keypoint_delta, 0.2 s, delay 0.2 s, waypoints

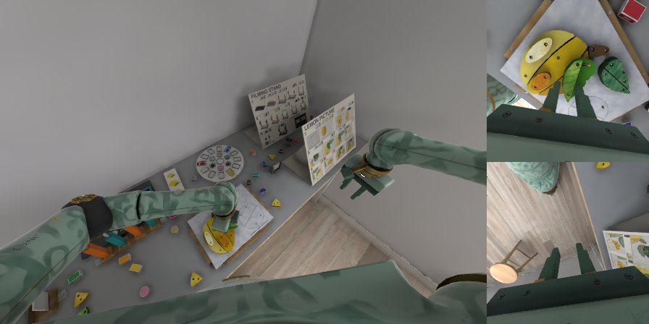R 353 476 273, 1 100 0, -49 1 87, 32. L -60 615 212, 0 100 0, 28 0 96, 29. Base. Head -8 50. Camera 668, 0 77 64, 100 0 0

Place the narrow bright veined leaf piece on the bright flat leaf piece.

R499501500 L500493500 B500500499 E499500
